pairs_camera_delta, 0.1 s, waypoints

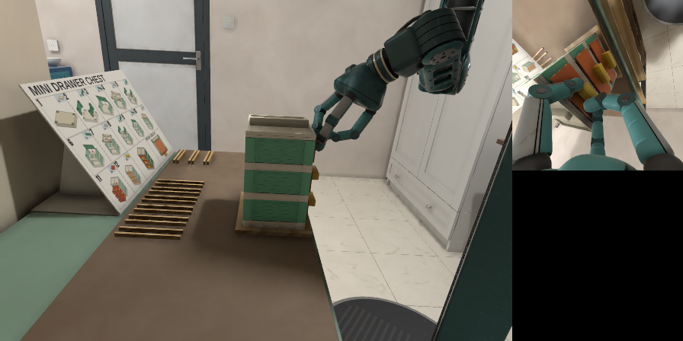R 136 -54 589, -49 82 28, 43 52 -74, 35, tips 0 -33 152, -12 -7 130, -27 16 155. Base. Camera 345, 5 -93 -38

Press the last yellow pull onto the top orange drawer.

position x=+0 y=+6 z=+3 rotation rx=+0.0 ry=-0.1 rz=+0.0 grip=-15 thumb thumb_x=+0 thumb_y=+6 thumb_z=-1 index index_x=+0 index_y=+0 index_z=+0 middle middle_x=+8 middle_y=-4 middle_z=-3 | base forward=+0 left=+0 turn_left=+0.0
